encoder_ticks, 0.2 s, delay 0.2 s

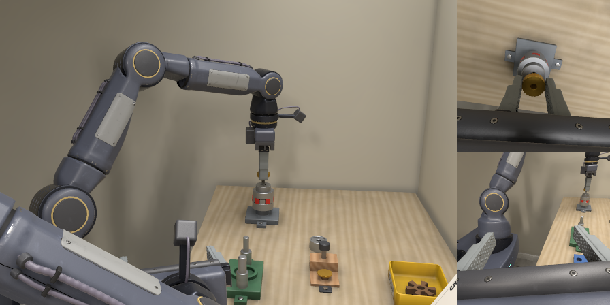R joints 20 26 20 106 47 88 53, 353 -61 204, -38 92 -12, 92 39 2, 110. L joints 40 24 3 65 -17 79 152, 416 571 124, 0 0 -100, 15 -99 0, 31. Torso joints 444. Base. Camera 550 -707 560, -16 94 -29, 99 17 0
2280,2345,2274,3253,2582,3049,2652,110,2499,2320,2077,2783,1852,2949,3782,31,444,0,0,2048

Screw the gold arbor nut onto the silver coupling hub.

2280,2345,2274,3253,2582,3049,2652,110,2501,2325,2075,2793,1853,2935,3783,0,444,0,0,2048
